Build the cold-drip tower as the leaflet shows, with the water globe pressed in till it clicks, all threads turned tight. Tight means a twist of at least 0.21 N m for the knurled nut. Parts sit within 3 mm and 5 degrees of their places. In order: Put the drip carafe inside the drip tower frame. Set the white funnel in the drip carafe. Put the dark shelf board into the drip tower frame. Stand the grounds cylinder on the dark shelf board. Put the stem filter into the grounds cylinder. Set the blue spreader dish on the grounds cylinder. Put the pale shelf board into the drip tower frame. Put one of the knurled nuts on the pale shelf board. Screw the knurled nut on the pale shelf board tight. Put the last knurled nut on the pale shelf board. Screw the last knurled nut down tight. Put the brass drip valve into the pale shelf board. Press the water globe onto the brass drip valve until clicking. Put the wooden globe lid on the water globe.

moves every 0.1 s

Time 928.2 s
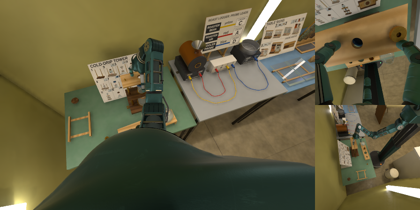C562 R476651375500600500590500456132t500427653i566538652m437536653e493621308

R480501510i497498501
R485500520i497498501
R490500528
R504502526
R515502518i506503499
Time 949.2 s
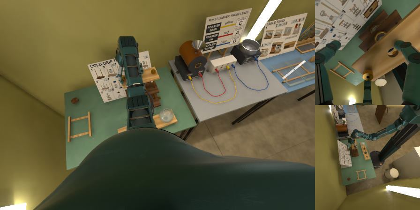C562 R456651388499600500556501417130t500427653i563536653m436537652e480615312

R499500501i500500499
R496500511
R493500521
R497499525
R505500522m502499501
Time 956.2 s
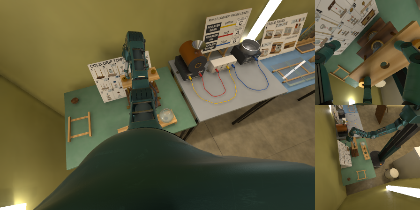C562 R463651394500600500556500417127t500426653i563536652m441534653e483610317

R494500480m495503499
R484500489m494503499
R479500498
R483500502m494503499
R491500504
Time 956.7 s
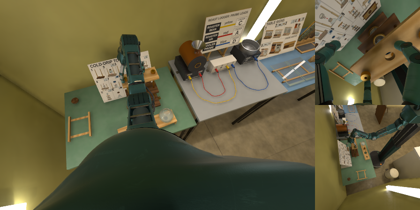C562 R457651390500600499557500418134t500427653i563536652m432539652e480613314

Rm502499500
Rm504498500
Rm505497501
Rm506497501
R497499504m507496502
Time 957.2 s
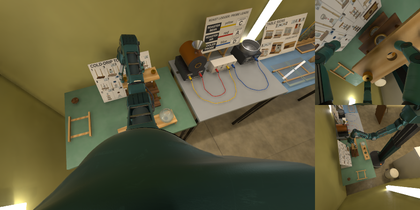C562 R457651390500600500556500417134t500426653i563536652m432539651e480613314

R490499510m507496502
R491499517m508495502
R499500521m509495502
R510500517
R519500507
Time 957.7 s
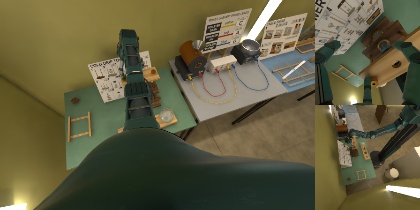C562 R457651398500600499556499417127t500426653i563536652m440535653e479605319

R522500496m498501500
R519500486m496502500
R510499481
R498500480
R488501486m496502499
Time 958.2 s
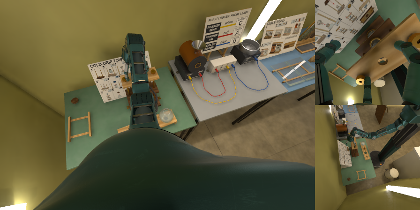C562 R462651390500600500556500417127t500427653i563536652m440535654e483613314

R481501495
R477500504m495503498
R475499513m497502499
R483500520m502499500
R496500523m505497501
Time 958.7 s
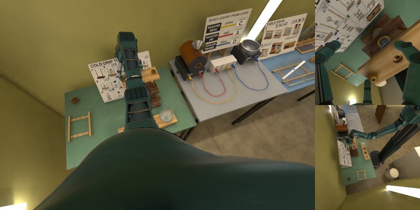C562 R454651395500600499557499418133t500426653i563536652m433539651e479608317

R510500517m504497501
R521499506
R523499495
R521500485
R511500480
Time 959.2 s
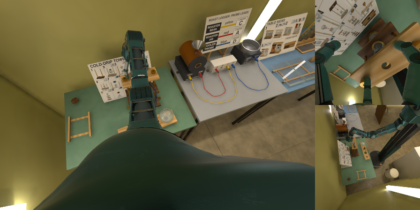C562 R463651395500600500556500417127t500426653i563536652m440535653e483609317

R499500479500500500500m496502500
R488500485
R480501494m494503499
R478498498m492505498
R480492498m491505498
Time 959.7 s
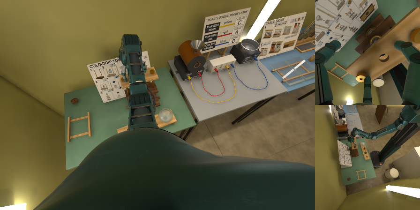C562 R459651390501600500558499418125t500427653i563536652m443533654e479613314

R481487498m489507497
R482483499m486508496
R483482499m483510495
R492492499m493504497
R500499501m502499500
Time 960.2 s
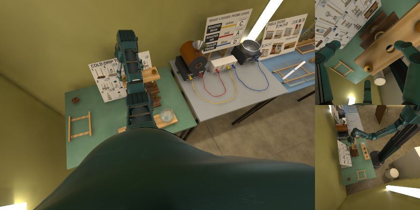C562 R457645389500600500556500417134t500427653i563536652m431540651e481612314

R505500502m506497502
R506500502
hold
R498500499500498500500t500505499i494497500m506497500
R497500498500495500500t500510499i490494500m510494500
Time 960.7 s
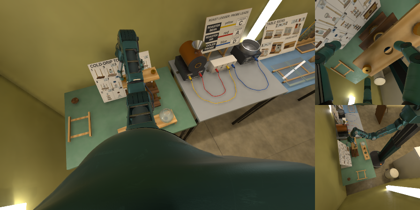C562 R457645389500600500558500418125t500429653i560535652m439535652e480612314

R498500497500491500500t500510500i489494500m510494500
R498500496500487500500t500508500i489494500m511494500
R498500495500484500500t500505500i489494500m511494500
R498500495500482500500t500505500i489494500m511494500
R497500495500482500500t500506500i489494500m511494500
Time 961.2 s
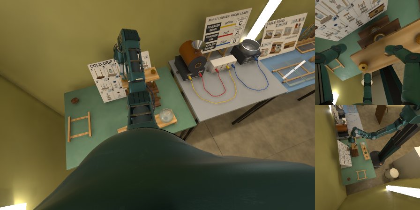C562 R455645386500600500576500435094t500440652i545526652m453527652e480612315

R497501495500482500500t500508500i489494500m511494500
R497501495500482500500t500509500i490494500m510494500
R498500495499482500500t500509500i490494500m510494500
R498500494499483500500t500511500i490494500m510494500
R498500494500483500500t500512500i491495500m510494500
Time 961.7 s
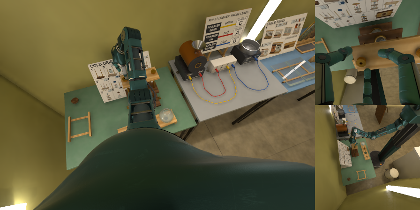C562 R454646383500600500594500467059t500455652i529517652m470517652e481610316

R498500495500482500500t500512500i496498500m504498500
R497500495499482501500t500512500i497498500m504498500
R497501495499482501500t500502500
R498501495500483500500t500507498i487493496m513492496
R498500495500483500500t500502500i499500500m501499500
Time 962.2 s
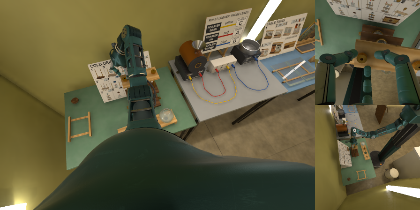C562 R453646380500600500600500500036t500468652i520512651m479512651e481607318

R498500495500482500500t500504501
R498500494500482500500t500503501
R497500494500483500500t500508497i491495496m509495496
R497502495500483500500t500502500i501501501m499501501
R498504496499484500500i502501501m498501501
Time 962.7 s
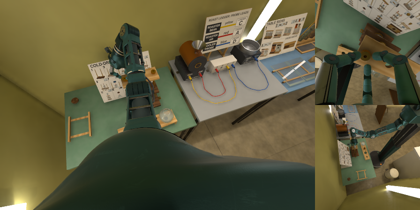C562 R451647378500600500594500533032t500474651i520512651m480512651e480604320

R499508497499489500500
R499513498500494500500
R499512499
R500506500
hold
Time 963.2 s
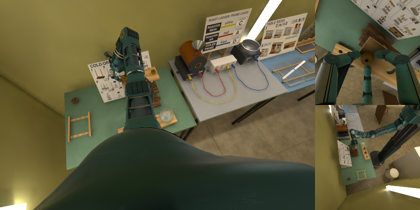C562 R451651377500600500591500541039t500472653i524514652m476514653e480604320

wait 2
Rt500506500i495497500m505497500
Rt500512500i490495500m510494500
Rt500509500i492495500m508495500
Rt500508496i490494495m510494495
Rt500517490i480488486m521488486
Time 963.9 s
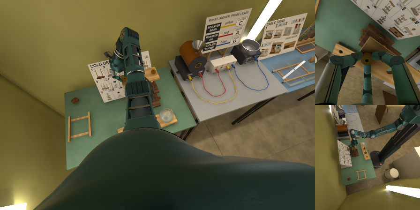C562 R451651377500600500591500541024t500479654i517510653m483510653e480604320

Rt500527482i468482474m532482473
Rt500529482i467481473m533481473
Ri468482474
hold
hold
R501498500500507500500
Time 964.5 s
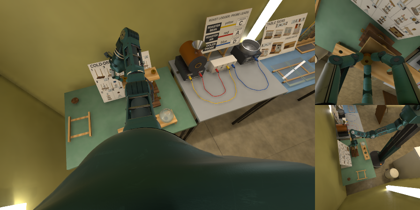C562 R451652377500600499592500539020t500481651i515509650m484509651e480604320

R501498500500514500500
R501498500500517500500
R500498500500516500500
R500498500501512500500
R500498500501508500500
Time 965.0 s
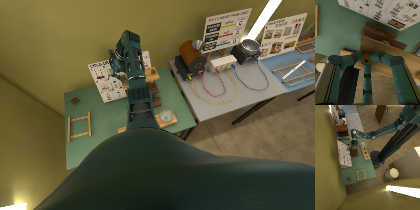C562 R451652377500600500599500515019t500480651i514508650m485508651e481609317

R500498500500507500500t500529482i470482476m531481474
R499498501500506500500
R499498501500506500500
R499498500501506500500
R499498500501507500500
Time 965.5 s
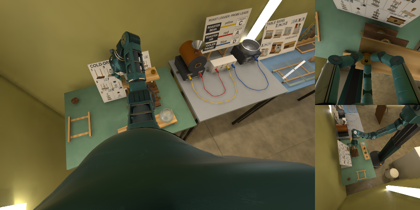C562 R451652377500600499600500506019t500480651i514508650m485508651e481611315

R499498501500507500500i471482476m531481474
R499498501500506500500i471482476m531481474
R499498501500506500500i471482476m531481474
R500500500500500500500i471482476m530480474
Ri471482477m530480474
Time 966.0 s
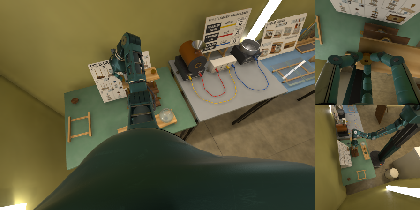C562 R451652377499600499600501499019t500480651i514508650m485508651e481612315

Ri471482477m530480474
Ri472482477m530480474
Ri472481477m530480474
Rt500527485i474483480m527481478
Rt500513494i487492493m514491492
Rt500499500i500500501m500500501
Rt500499500i501500500m499500500
Rt500499500i501501500m499501500
Rt500499499i501501499m499501499
Rt500497499i503502499m497501499
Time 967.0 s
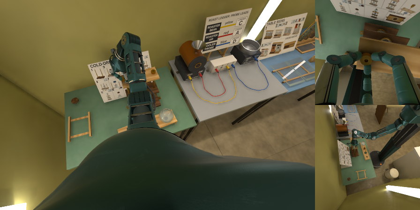C562 R451652377499600499600501499025t500477652i516509651m483510651e481612315

Rt500496499m497502499
Rt500498500
Rt500499501i503502501m497502501
Ri504502502m497502501
Rt500499501i504502502m497502502
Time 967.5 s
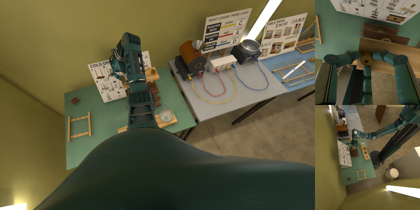C562 R451652377500600499600500499033t500473652i520512651m479512651e481612315

Ri503502501m497502501
Ri502501501
hold
Rt500498500i502501500m499501500
Rt500493500i507504500m494503500
R500499500t500487500i511506500m489506500
R500498500t500484500i515508500m486508500
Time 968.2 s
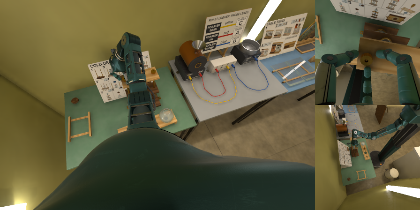C562 R451652377500600499600500499046t500469652i527515652m473515652e481612315

R500498500t500484500i514508500m485508500
R500493500i510506500
R500486500
R503480494503498501500
R508478485508496502500
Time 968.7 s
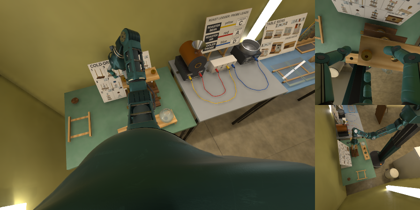C562 R452646376499600501600501501082t500451652i542525652m457525652e481612315

R515487475512495503500
R520500467514494503500
R523511461514493503500
R524517460514492503500
R525522461514492502500
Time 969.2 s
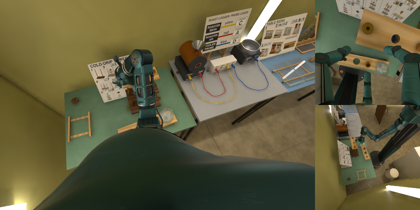C562 R461645361492597524599505512083t500450652i543525652m457525652e489632294

R526526462515492500500
R526528466514491498500
R527531469512490496500
R526535476510489493500
R525538484508489491500
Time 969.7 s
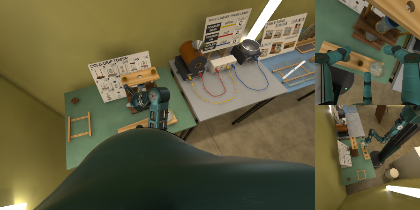C562 R475660343488588547596497529083t500450652i543525652m457525652e495643263

R522542490506490490500
R518544493504491490500
R514545495503492491500
R510545497502494492500
R507544498501496494500
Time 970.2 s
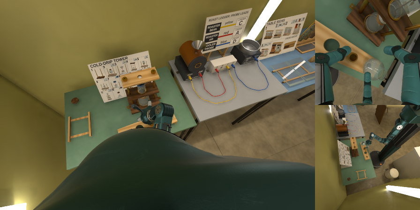C562 R485683339494584553587478544083t500450652i543525652m457525652e494645252

R504542498501497496500
R502534499501498497500
R501525500
R500514500500499499500
hold
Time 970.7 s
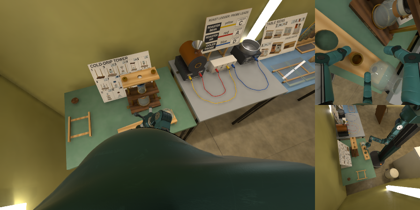C562 R487702338496584554583472548083t500450652i543525652m457525652e494645250

R500500500
hold
Rt500501500i499499500m501499500
R501505500t500507500i494497500m506497500
R501512500t500512500i490494500m510494500
R501517500t500512500i490494500m510494500
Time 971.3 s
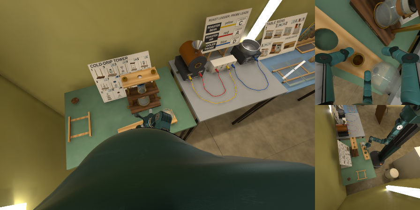C562 R487706338496584554583472548067t500459652i536521652m463521652e494645250

R501519500t500512500i490494500m510494500
R501517499t500512500i490494500m510494500
R500513499t500512500i490494500m510494500
R500508500t500501500i498499500m502499500
Rt500502498i497498498m503498498
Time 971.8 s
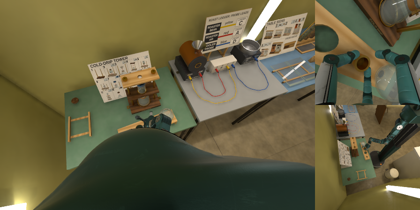C562 R487713338496584554583472548043t500471653i525514652m473515653e494645252

Rt500506497i494496497m508495496
Rt500509497i491495496m510494496
Rt500511497i491495497m511494496
hold
hold
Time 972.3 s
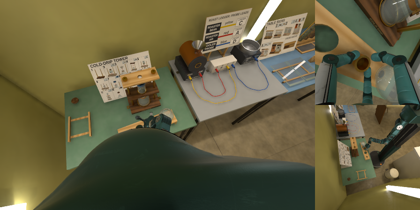C562 R487713338496584554583472548034t500471652i516509648m475515651e494645252

hold
R500490500m511493496
R500480500
R500473500
R500468500500501500500
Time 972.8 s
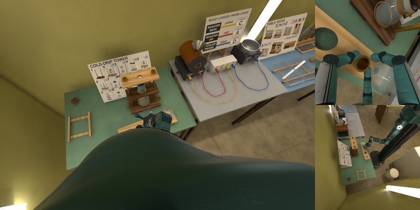C562 R487704338497584554583472548034t500472652i515508648m474515652e494645250

R499462500500505500500
R498457501500510500500
R497452502500514500500
R496450502500516501500
R495449504500516501500
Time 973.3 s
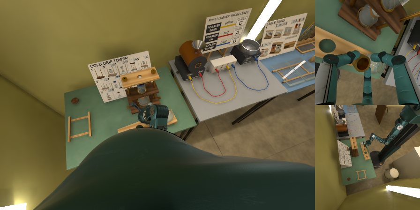C562 R486679339508584554592473528034t500472652i515508648m474515652e494645249

R494449508500516500500
R493452516500515500500
R492455523500514500500
R491457528500512500500
R490459532500511500500
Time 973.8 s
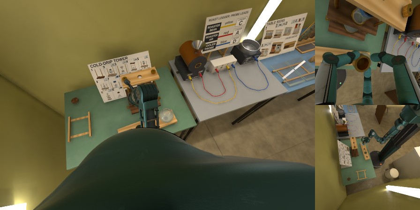C562 R482653350522584550596473503034t500472652i515508648m474515652e492642268

R489462534500510500500
R489464536500509500500
R489465538501509500500
R489467539501508500500
R489470540500508500500
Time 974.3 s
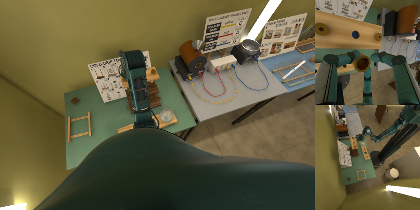C562 R477635370531584545595472487034t500472652i515508648m474515652e485631295

R489476540500509500500
R489493537501508500500
R491510530501506500500
R495519517501504501500
R499521506
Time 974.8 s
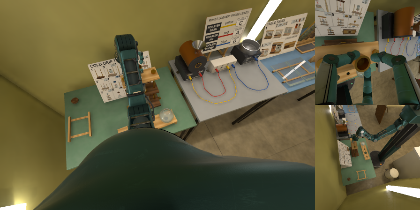C562 R472636386536584541593473475034t500472652i515508648m474515652e480621306

R501520500
R501516499
R500509499
hold
hold
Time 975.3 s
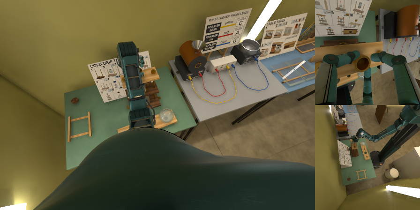C562 R472642386535584541593473475034t500472652i515508648m474515652e481624303

hold
hold
R500501500498500499500
R499502500497500499500
R499503500
R499504500
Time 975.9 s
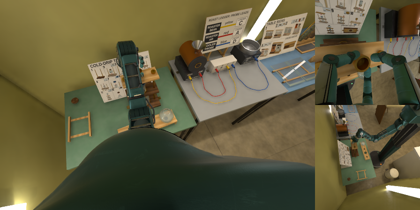C562 R472643386536585539593472476034t500472652i515508648m474515652e481623304

R500505500
R500504499
R500504499
R500504500
R500505500
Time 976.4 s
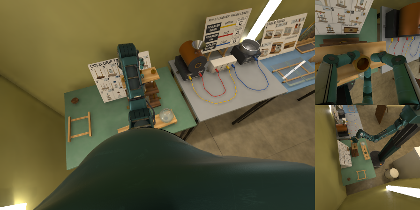C562 R472645386536585539593472476034t500472652i515508648m474515652e481624303

R500504500
R500504500
R500504500
hold
hold
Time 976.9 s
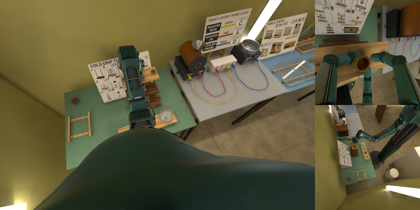C562 R472648386536585539593472476033t500472652i515508648m474515652e481625302

Rt500507498m509495497
Rt500502499m503498499
R500499500501500500500t500499500m499500500
R500497500t500499500i501501500
R500491499501500500500t500498500i502501500m499501500
R500484499t500498500i503502501m498501500
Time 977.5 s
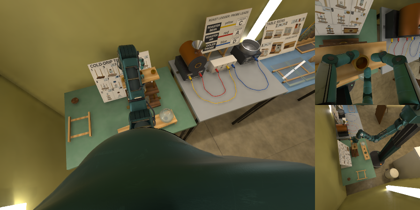C562 R472646386536584540593472475037t500470652i515509648m472516652e481625302

R500482500501500500500t500494500i508505502m495503500
R500483500t500493500i513507503m494503500
R500490500t500495500i513507503m497502500
Ri510506502
hold
